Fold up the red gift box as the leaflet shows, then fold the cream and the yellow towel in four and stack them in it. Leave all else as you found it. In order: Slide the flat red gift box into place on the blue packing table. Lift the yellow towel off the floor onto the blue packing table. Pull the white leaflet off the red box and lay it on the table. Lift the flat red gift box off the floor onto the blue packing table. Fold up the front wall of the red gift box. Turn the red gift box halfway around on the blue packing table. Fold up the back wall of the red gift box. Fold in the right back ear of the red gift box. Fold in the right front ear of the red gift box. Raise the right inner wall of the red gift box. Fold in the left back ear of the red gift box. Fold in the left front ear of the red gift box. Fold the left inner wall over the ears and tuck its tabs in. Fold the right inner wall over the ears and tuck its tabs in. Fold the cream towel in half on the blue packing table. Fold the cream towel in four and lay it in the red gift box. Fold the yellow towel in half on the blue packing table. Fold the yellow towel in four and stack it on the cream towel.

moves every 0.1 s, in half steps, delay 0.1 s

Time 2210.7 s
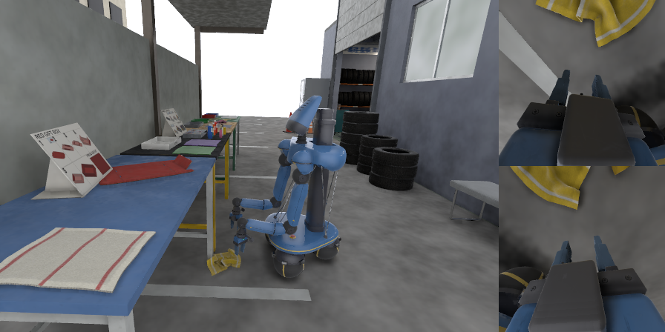C516 R474769737496600497408498539045e555713756 L487769656494600503572502570045e571714653

R492526479503468498500 L492526524497528495500
R491526478503468498500 L491526523496528498500
R491526478503466498500 L491526523496528498500
R492528479502466499500 L491526523498528497500
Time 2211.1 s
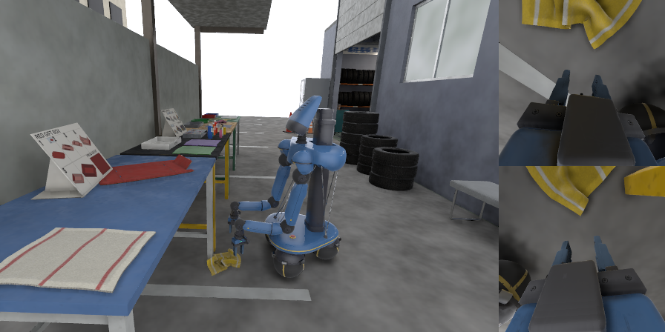C516 R472775732499600499401499514045e550712754 L485775661497600501585502552045e566713654

R492528479502468499500 L491526523498528497500
R493530481502468499500 L491530523498528497500
R493532481502466499500 L492532524499528498500
R495532482502466499500 L493534523500528500500
